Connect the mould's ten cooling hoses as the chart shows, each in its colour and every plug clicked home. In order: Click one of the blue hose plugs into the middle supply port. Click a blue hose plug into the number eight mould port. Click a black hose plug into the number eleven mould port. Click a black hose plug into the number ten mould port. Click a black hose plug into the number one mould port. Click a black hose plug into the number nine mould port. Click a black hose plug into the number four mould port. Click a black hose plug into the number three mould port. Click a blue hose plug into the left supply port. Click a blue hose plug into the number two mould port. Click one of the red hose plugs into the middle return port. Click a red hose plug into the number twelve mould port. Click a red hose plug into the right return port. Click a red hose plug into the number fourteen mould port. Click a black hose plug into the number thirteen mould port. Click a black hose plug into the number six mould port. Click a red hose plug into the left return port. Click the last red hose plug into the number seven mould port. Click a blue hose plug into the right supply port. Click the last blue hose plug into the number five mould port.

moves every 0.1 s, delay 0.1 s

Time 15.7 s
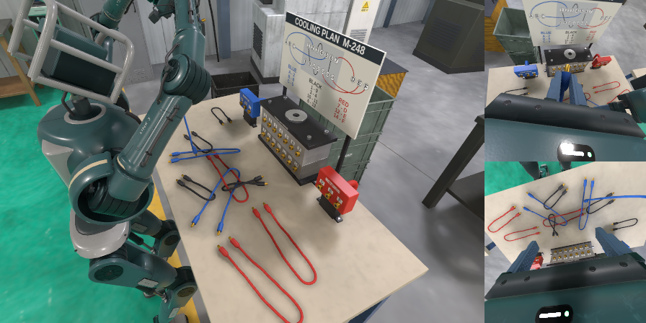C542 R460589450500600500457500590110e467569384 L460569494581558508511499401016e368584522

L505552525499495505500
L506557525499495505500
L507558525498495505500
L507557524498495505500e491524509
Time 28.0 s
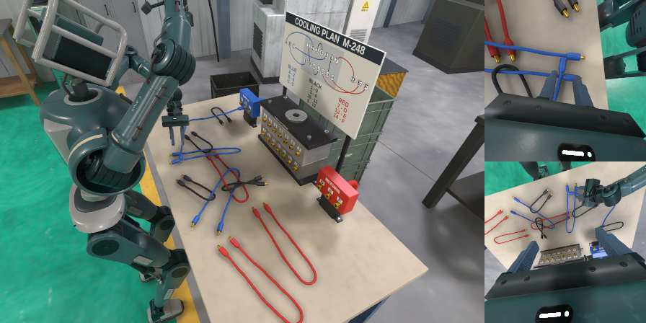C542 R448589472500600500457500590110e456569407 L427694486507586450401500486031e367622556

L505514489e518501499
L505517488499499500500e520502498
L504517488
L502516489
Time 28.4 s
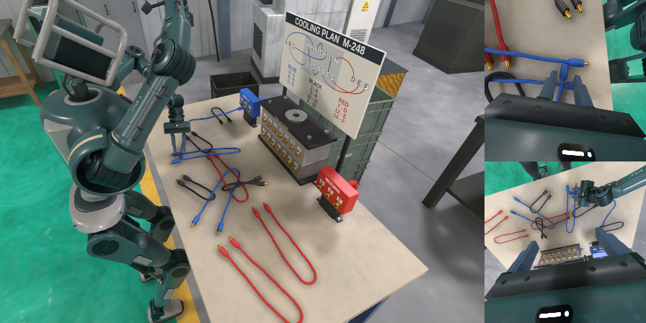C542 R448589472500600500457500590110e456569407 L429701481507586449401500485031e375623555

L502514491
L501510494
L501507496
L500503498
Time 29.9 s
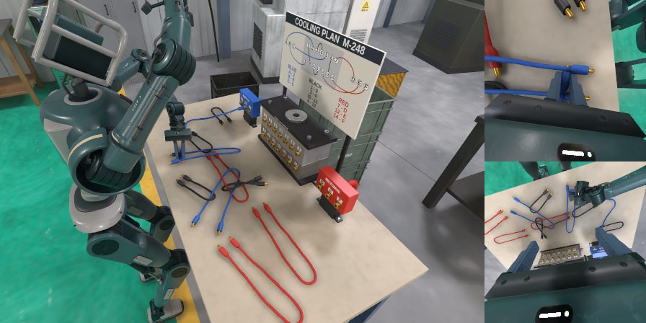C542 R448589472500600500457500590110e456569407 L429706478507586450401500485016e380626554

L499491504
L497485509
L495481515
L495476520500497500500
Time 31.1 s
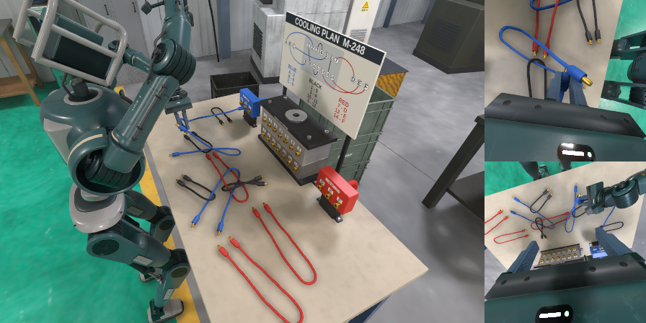C542 R448589472500600500457500590110e456569407 L439674491532583454418500443016e361615556

L539494506498474497500
L540498507498474497500e526489497
L540500506498475497500
L541500507499474497500
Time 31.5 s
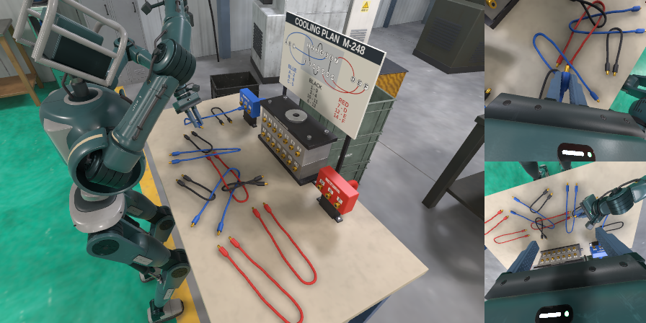C542 R448589472500600500457500590110e456569407 L454671494547581465441500420016e369612555

L541500506499474498500
L542500506499474497500e539495490
L540502506500475497500e539497488
L538504505500475497500e540502486
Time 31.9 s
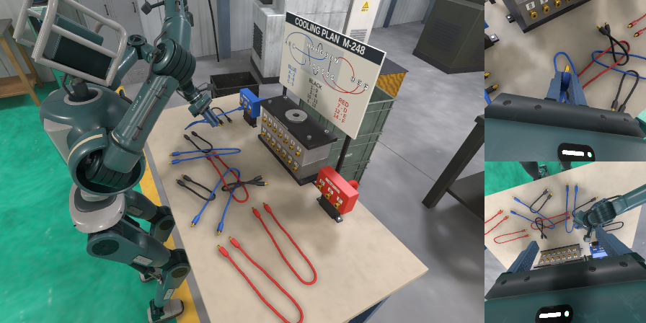C542 R448589472500600500457500590110e456569407 L471671496559579484474500403016e384609552

L536506504500474496500e541506484
L533511504500474496500e541508481
L531515504500474497500
L528518504501477497500
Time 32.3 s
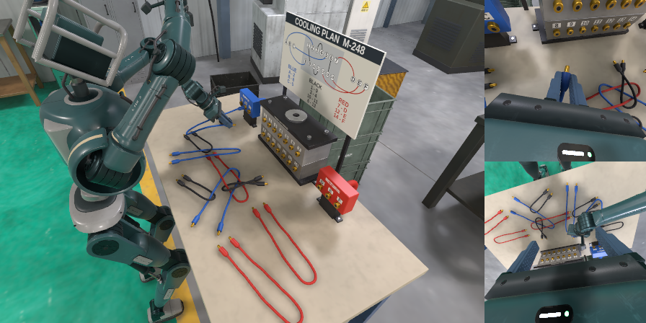C542 R448589472500600500457500590110e456569407 L488675499565576510516500401016e405612542

L526519505501479498500
L523520506501484498500
L521521507500490499500
L518523508500495500500
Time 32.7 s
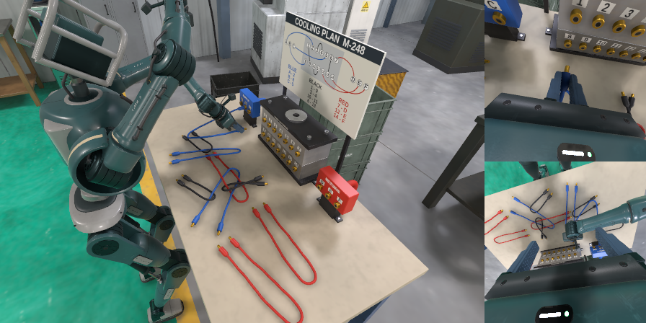C542 R448589472500600500457500590110e456569407 L498682501562574527540500408016e415618536

L517522508e510512491
L516520507e508511493
L514517506e507510494
L509512504
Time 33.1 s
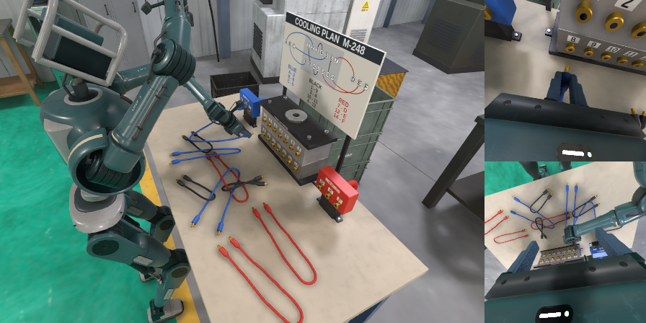C542 R448589472500600500457500590110e456569407 L507692504561574530544500410016e420624531

L505508503
L503503502
hold
hold
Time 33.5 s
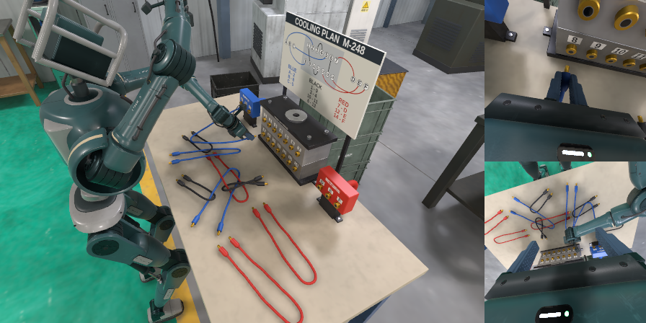C542 R448589472500600500457500590110e456569407 L509695506561574530544500410016e421626530

hold
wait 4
L504500501
L508500502
L511500503
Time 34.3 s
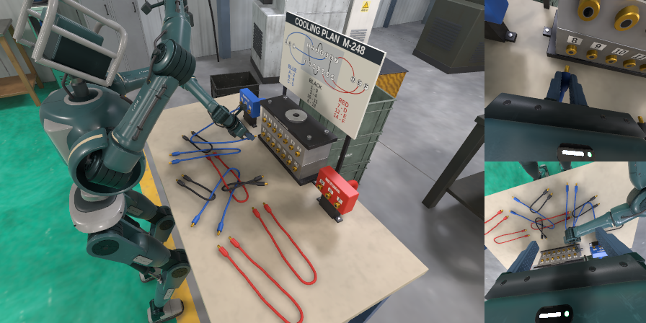C542 R448589472500600500457500590110e456569407 L510695506561574530544500410016e421626530

L513500505
L512500505
L510500504
L508500504
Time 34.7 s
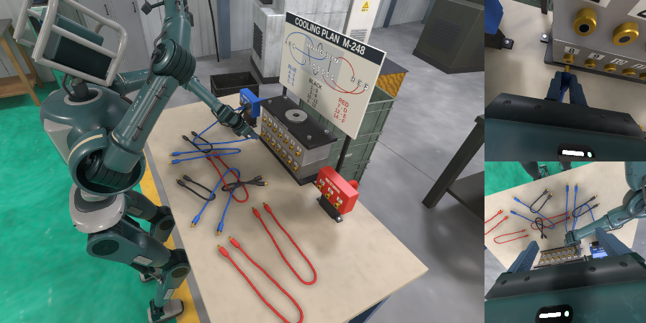C542 R448589472500600500457500590110e456569407 L515695508561574530544500410016e423627528

L506500503
L503500501
hold
hold
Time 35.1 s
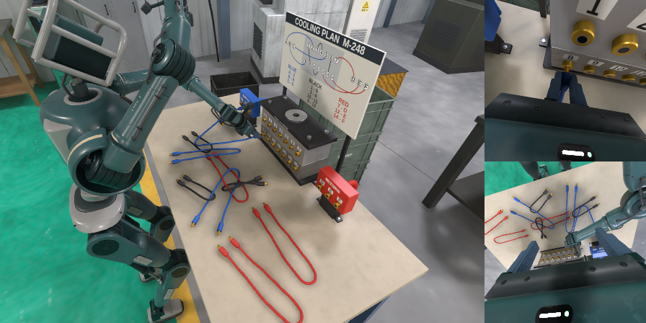C542 R448589472500600500457500590110e456569407 L517695509561574530544500410016e424628527

L503501501
L506501502
L508501503
L510501504
L510501504
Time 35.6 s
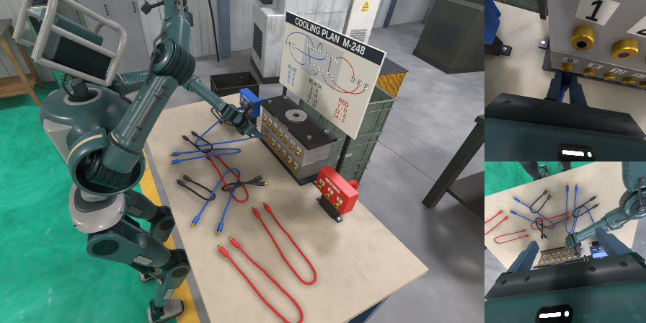C542 R448589472500600500457500590110e456569407 L518695510560574530544500410016e424628526

L511501504
hold
L508501503
hold
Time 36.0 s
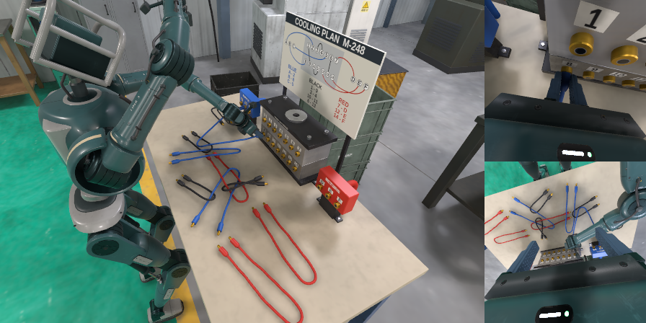C542 R448589472500600500457500590110e456569407 L519695510560574530545500411016e425628525

hold
L503501501
L499501499
L498501498e498496502
hold
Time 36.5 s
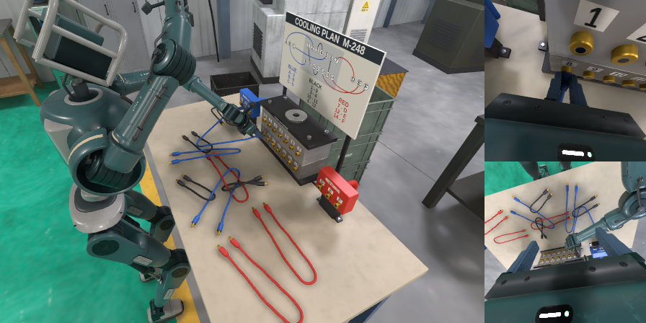C542 R449589472500600500457500590110e456569407 L519695510561573530544500410016e425628526

hold
hold
L500500500500500500500
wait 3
L500500500500500500515
L500500500500500500512
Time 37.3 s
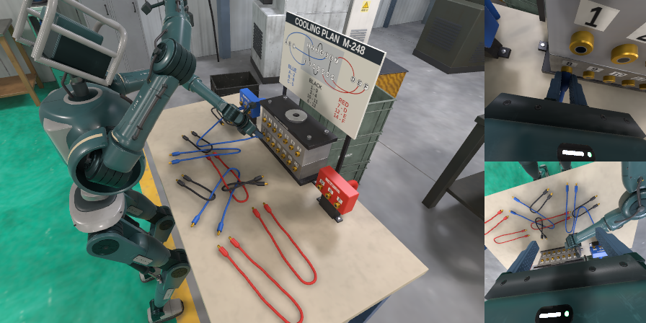C542 R448589472500600500457500590110e456569407 L519695510561573530544500410016e425627526

hold
hold
L499500500
L497498498
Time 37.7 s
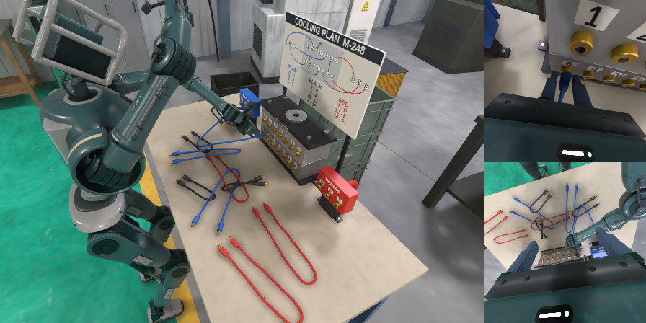C542 R448589472500600500457500590110e456569407 L519695510561573530544500410028e425627526

L494495496
L489489494
L484482493
L479477491
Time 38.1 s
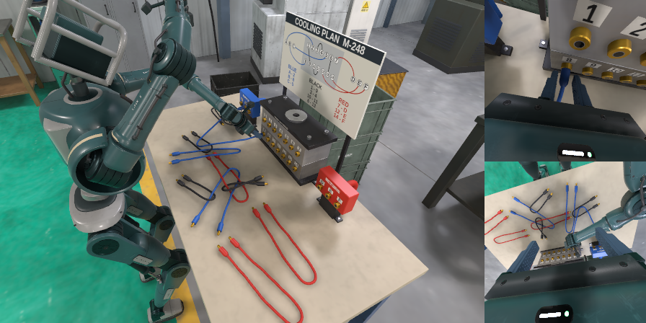C542 R448589472500600500457500590110e456569407 L516691508561573530544500410028e422624529

L475475489
L470475493499499502500e486479513
L466476500498498503500
L463479511498496505500
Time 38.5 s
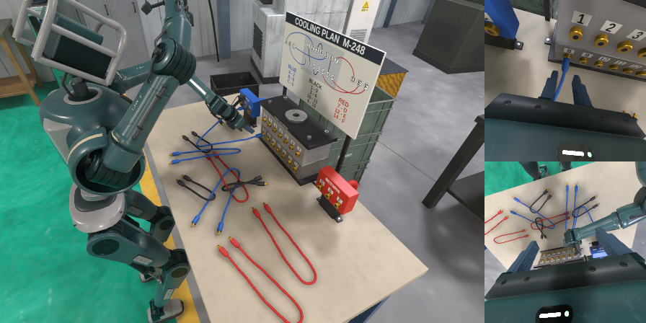C542 R448589472500600500457500590110e456569407 L506682505560574530545500411028e418618533

L461482522498493506500
L459483532497492506500
L458484537496493506500e459488524
L457484540496493507500e456488522
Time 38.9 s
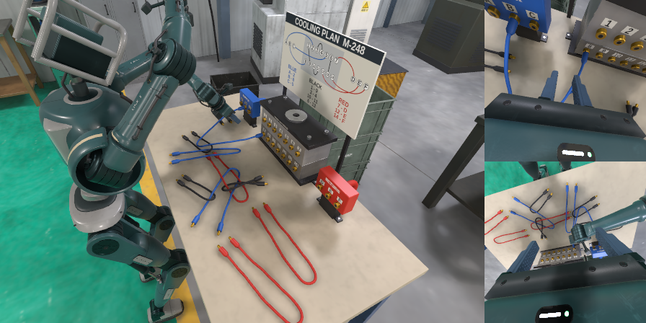C542 R448589472500600500457500590110e456569407 L487673514552580532553499415028e401611545

L457484540497493507500
L456484541497493506500
L456484541496493506500
L457484540496493506500
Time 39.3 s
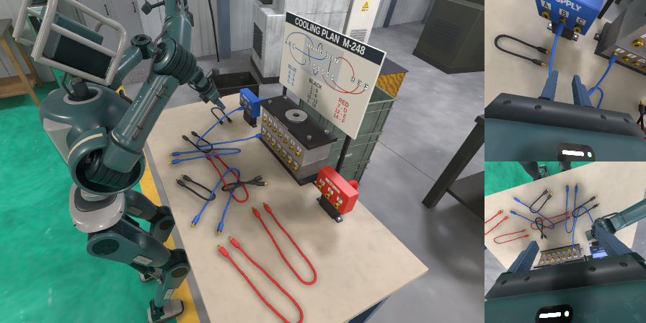C542 R448589472500600500457500590110e456569407 L468666531542585532561500421028e380609553

L458484539496493506500
L461485536495493506500e458503504
L466487531495493506500e467501501
L476491523497494505500
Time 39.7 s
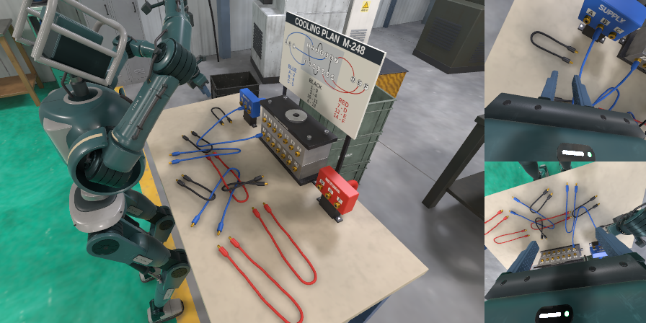C542 R448589472500600500457500590110e456569407 L451659546532590529568499427028e362611555

L485494515498496503500
L492497508
L497499503500499501500
hold
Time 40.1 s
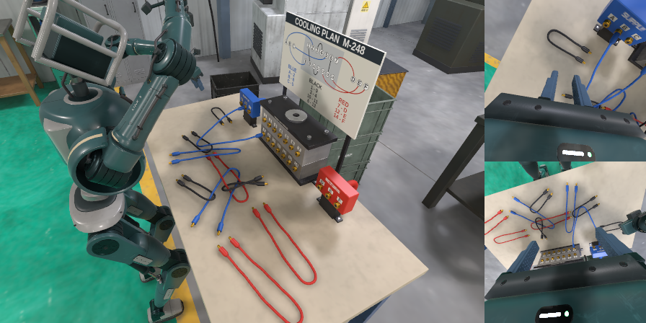C542 R448589472500600500457500590110e456569407 L445657552527592527572500430028e359611555

hold
hold
hold
hold
R501500501501500500500
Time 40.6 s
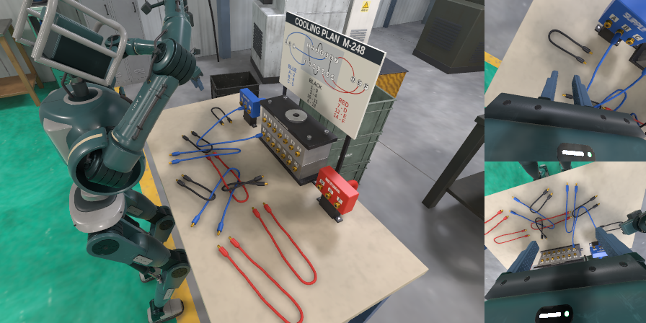C542 R448589472500600500457500590110e456569407 L445657552527592528572500431028e359611555

R503501503502500500500
R505502506503500499500
R507503509505500499500
R510504511507500498500
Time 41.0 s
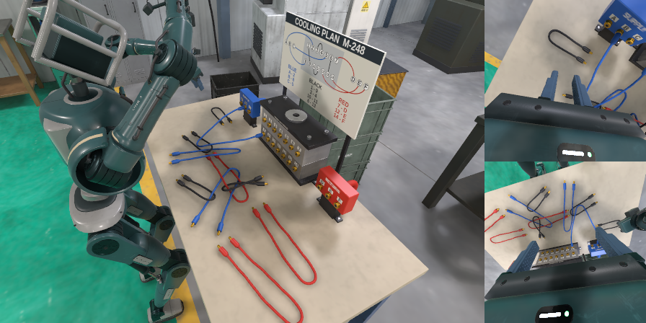C542 R450589474501600504457497590110e457569407 L445657552527592528572500431028e359611555

R512504513509500498500
R515504516511499497500
R517504519512499496500
R519504521513499496500
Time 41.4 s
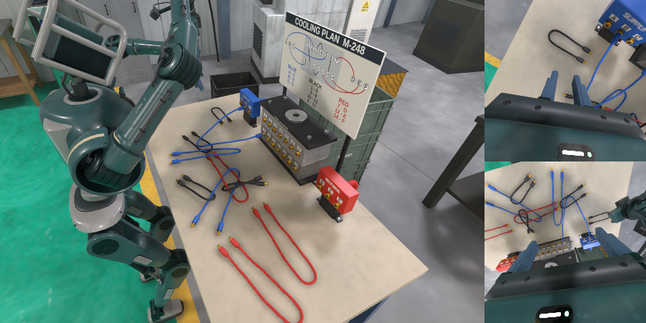C542 R455591480505598518456486589110e460571405 L445657552527592528572500431028e359611555

R522502522515499495500
R524501523517498494500
R526499525518497493500
R526497526519496491500
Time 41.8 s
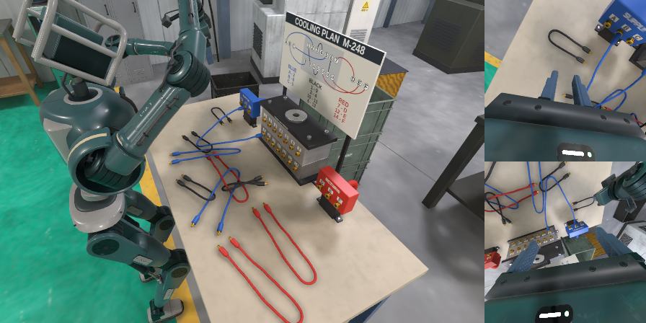C542 R465592490512591539452470583110e465574402 L445657552527592528572500431028e359611555

R527494526520496490500
R528491525521495489500
R527488523522494488500
R526485521523493487500
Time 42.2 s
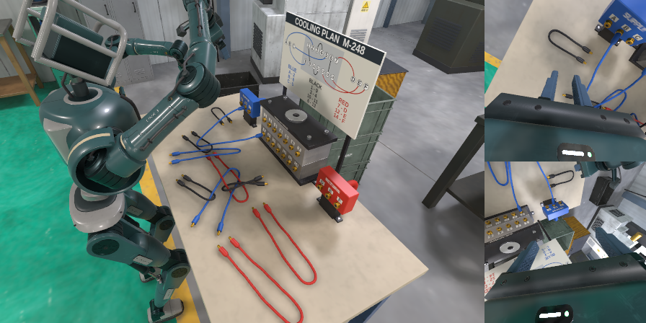C542 R479589502522570568439455565110e472581397 L445657552527592528572500431028e359611555

R523482518523493485500
R520479515523492483500
R516476512524491481500
R512473507525491479500
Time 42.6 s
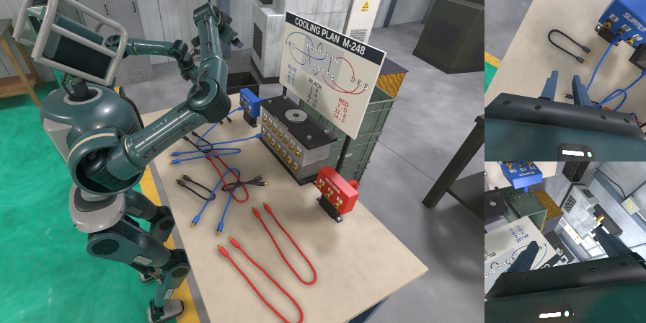C542 R487580508526536589421454541110e479588391 L445657552527592528572500431028e359611555

R507472502523492477500
R502474499519494477500
R498478498516496477500
R496482497514497476500e505509493
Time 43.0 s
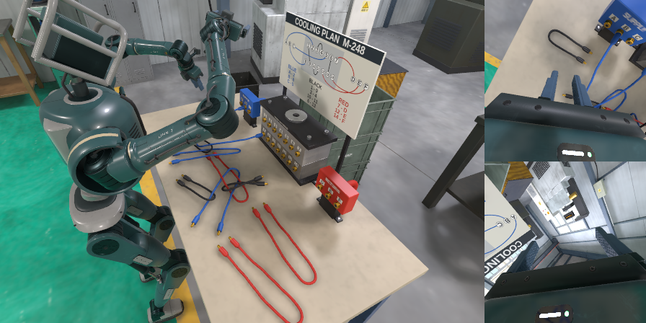C542 R489569508523501597406476523110e483595386 L445657552527592528572500431028e359611555

R494485495512496473500e504507491
R490491494509495470500e504507491
R487499494507494469500e505510491
R483507493504492467500e505510490
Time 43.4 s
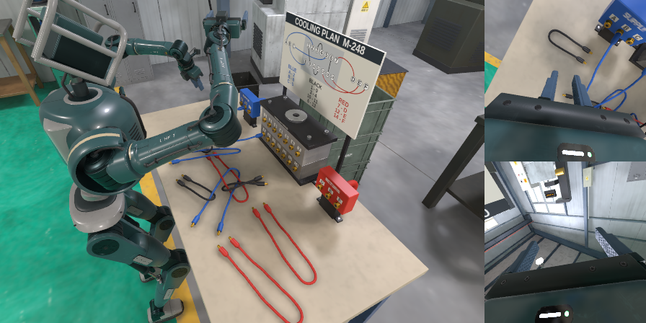C542 R485565506511479597402515515110e485598382 L445657552527592528572500431028e359611555

R480516493502491466500e504509489
R477525492500491465500
R476534492497490465500
R478541491495489466500e503508489
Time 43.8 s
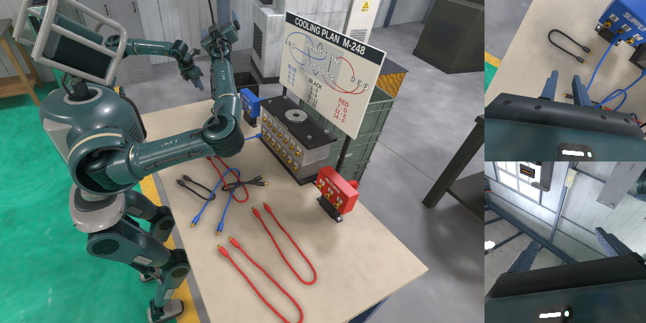C542 R476573503490479597418557504110e486601378 L445657552527592528572500431028e359611555

R481549489492489467500e503509489
R484555487490490468500e502508489
R489561485488490468500e501506489
R494564483487490468500e501506490
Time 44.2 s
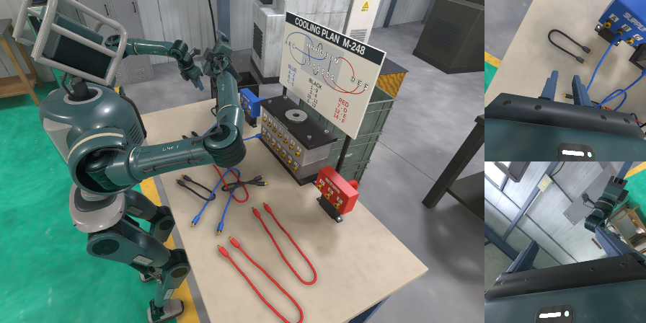C542 R468595499470502595455588484110e487604373 L445657552527592528572500431028e359611555

R500566481486491470500e502509490
R506565478485492471500e501507490
R511564476484493472500e500505490
R516561474483494473500e500505491
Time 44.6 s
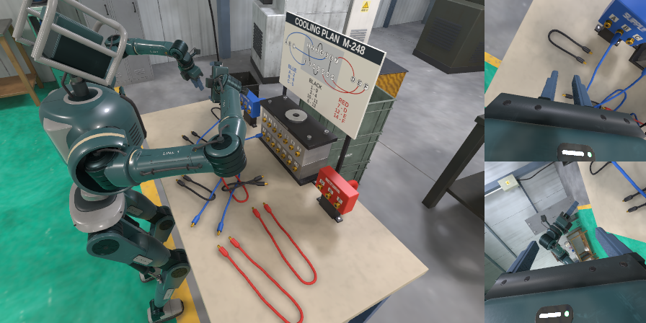C542 R470626488468541585505591458110e487608367 L445657552527592528572500431028e359611555

R520557472483495475500e501507491
R524554470483496476500e500505491
R527549470483497477500e500506492
R528543470484498478500e500506493
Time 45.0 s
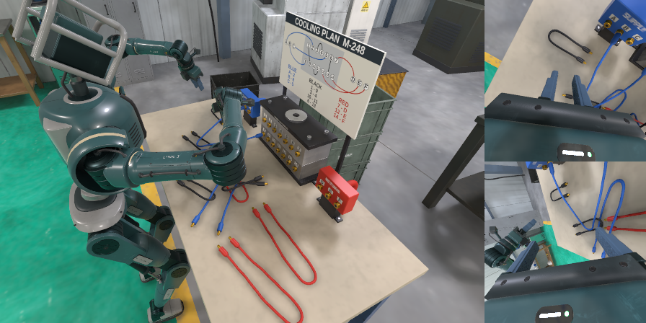C542 R478647478481567572534573441110e488610364 L445657552527592528572500431028e359611555

R529537470485499479500e499503492
R529532470485499481500e499502492
R529527471486499482500e500506495
R528522473487500483500e500505495
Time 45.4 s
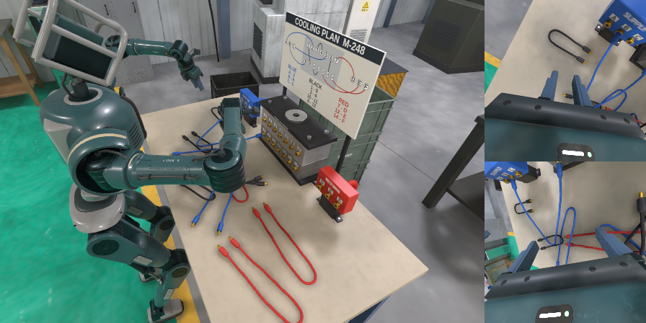C542 R490662465502584554553545428110e487613361 L445657552527592528572500431028e359611555

R525519474488501485500e499502494
R523515476489501486500e499501495
R521510479491501488500e499502494
R519508481492501489500e500504497
